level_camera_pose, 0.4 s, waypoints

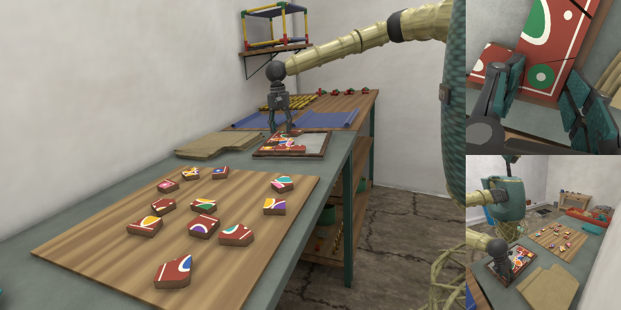R 165 296 1187, 0 100 0, -92 0 39, 54. Base. Camera 344, -4 31 95, 99 13 0
R541574547500600500408500539054 B500500500

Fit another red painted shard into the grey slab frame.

R541570543
